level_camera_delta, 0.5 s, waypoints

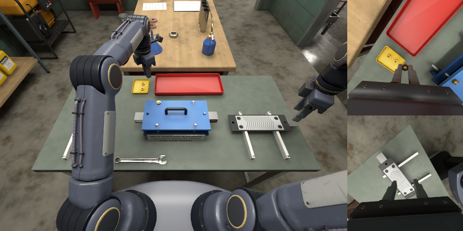R 429 437 316, 0 100 0, -50 0 -87, 45. L -127 504 596, 1 100 0, 57 0 -82, 16. Base. Head 0 55. Camera 1453, 0 82 57, 100 0 0

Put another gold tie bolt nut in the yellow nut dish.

R499500500500499500499 L425574558501570501484 B500500500 E501497
